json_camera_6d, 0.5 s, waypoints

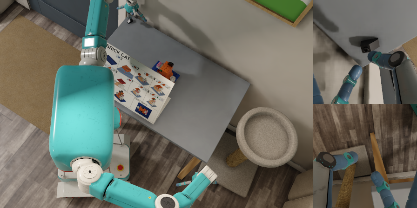R 199 400 1652, -11 39 91, -8 -92 38, 29, tips 0 -21 123, 96 0 109, 0 21 123, -96 0 108. L -153 -545 2033, -8 33 94, -43 84 -33, 16, tips 0 15 123, 96 0 109, 0 -15 123, -92 0 112. Base. Camera 1732, 11 -39 -92
{"right": {"position": [0.199, 0.400, 1.652], "rotation": [-0.991, 0.029, -0.132, -0.078, -0.920, 0.384], "gripper": 0.029, "thumb": [0.000, -0.021, 0.123], "index": [0.096, 0.000, 0.109], "middle": [0.000, 0.021, 0.123], "ring": [-0.096, 0.000, 0.108]}, "left": {"position": [-0.153, -0.545, 2.033], "rotation": [0.900, 0.429, -0.075, -0.428, 0.840, -0.335], "gripper": 0.016, "thumb": [0.000, 0.015, 0.123], "index": [0.096, 0.000, 0.109], "middle": [0.000, -0.015, 0.123], "ring": [-0.092, 0.000, 0.112]}, "base": [0.000, 0.000, 0.000]}

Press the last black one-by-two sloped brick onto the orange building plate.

{"right": {"position": [0.199, 0.400, 1.652], "rotation": [-0.991, 0.021, -0.130, -0.070, -0.920, 0.386], "gripper": 0.030, "thumb": [0.000, -0.021, 0.123], "index": [0.096, 0.000, 0.109], "middle": [0.000, 0.022, 0.123], "ring": [-0.096, 0.000, 0.108]}, "left": {"position": [-0.154, -0.535, 2.057], "rotation": [0.898, 0.434, -0.076, -0.433, 0.838, -0.333], "gripper": 0.016, "thumb": [0.000, 0.014, 0.123], "index": [0.096, 0.000, 0.109], "middle": [0.000, -0.015, 0.123], "ring": [-0.097, 0.000, 0.108]}, "base": [0.000, 0.000, 0.000]}
